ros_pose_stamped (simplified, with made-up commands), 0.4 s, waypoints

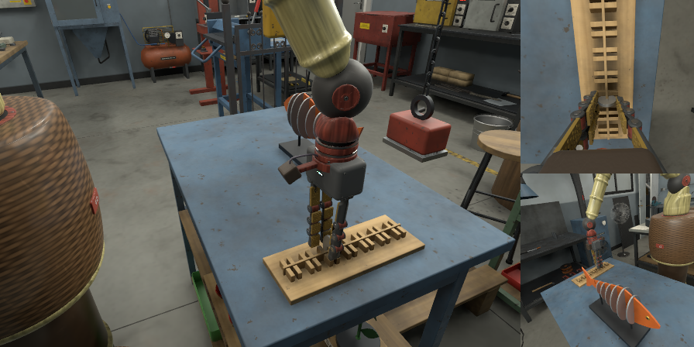R 608 -209 54, 0 1 -100, 15 -99 -1, 31. Base. Camera 375 -613 459, 23 84 -50, 96 -29 -3
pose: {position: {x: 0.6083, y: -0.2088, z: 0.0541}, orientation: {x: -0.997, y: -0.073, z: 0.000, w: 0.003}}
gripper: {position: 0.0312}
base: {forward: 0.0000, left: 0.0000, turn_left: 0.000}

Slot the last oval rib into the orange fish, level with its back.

pose: {position: {x: 0.6134, y: -0.2000, z: 0.1218}, orientation: {x: -0.996, y: -0.093, z: -0.001, w: 0.003}}
gripper: {position: 0.0182}
